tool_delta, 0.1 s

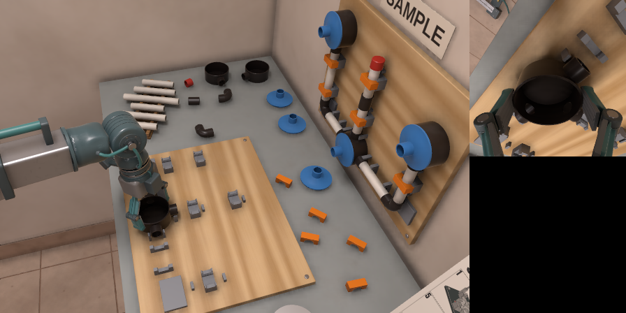R -179 764 560, 11 99 -6, 48 0 88, 79. Base. Camera 1662, 1 72 69, 100 -1 0

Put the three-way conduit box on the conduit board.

R501500505500500500489 B500500500
